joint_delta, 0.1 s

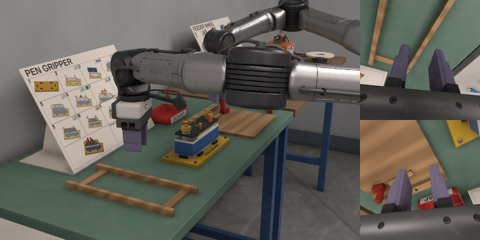R joints 107 54 -114 107 97 -78 89, 505 -292 117, 0 0 -100, 62 79 0, 28. L joints 99 28 -104 71 101 -84 39, 644 187 138, 0 0 -100, 5 100 0, 31. Torso joints 286. Base. Camera 379 1118 518, 16 -93 -32, -99 -17 0

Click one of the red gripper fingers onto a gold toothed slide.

R506556481481493500412500 L500500500499500500500500 B500500500
